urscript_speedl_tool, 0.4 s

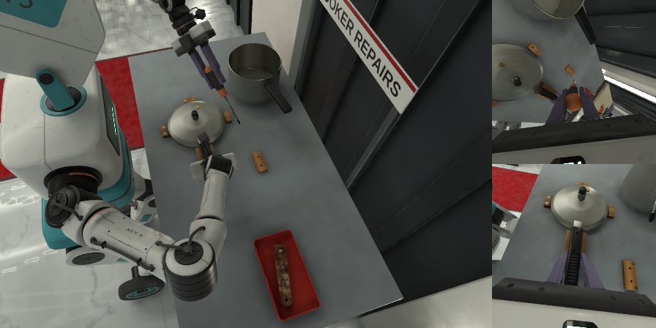R -97 919 545, -17 82 54, 95 0 31, 32. L -72 734 727, 48 69 -54, 77 -62 -10, 29. Base. Camera 971, 2 86 51, 100 -2 0

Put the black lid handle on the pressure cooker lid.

speedl(in_tool([-0.002, 0.001, 0.003, 0.00, 0.00, 0.00]), a=5) # right
rq_move(254) # right
speedl(in_tool([0.000, 0.000, 0.000, 0.00, 0.00, 0.00]), a=5) # left
rq_move(217) # left
set_base([0.000, 0.000, 0.000])
